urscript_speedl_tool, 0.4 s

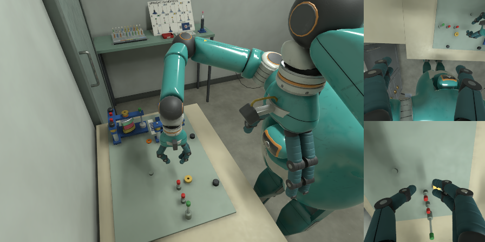R -41 604 477, 0 100 0, 98 0 19, 32, tips 0 -25 145, 12 24 147, -12 24 147. L 155 302 248, 0 100 0, -30 0 95, 126, tips 0 75 145, 12 -74 147, -12 -74 147. Base. Camera 707, -2 66 75, 100 2 0

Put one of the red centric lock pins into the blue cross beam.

speedl(in_tool([-0.147, 0.000, 0.058, -0.01, 0.00, 0.09]), a=5) # right
rq_move(190) # right
set_thumb([0.000, 0.000, 0.000]) # right
set_index([0.000, 0.000, 0.000]) # right
set_middle([0.000, 0.000, 0.000]) # right
speedl(in_tool([0.000, 0.000, 0.000, 0.00, 0.00, 0.00]), a=5) # left
rq_move(0) # left
set_thumb([0.000, 0.000, 0.000]) # left
set_index([0.000, 0.000, 0.000]) # left
set_middle([0.000, 0.000, 0.000]) # left
set_base([0.000, 0.000, 0.000])
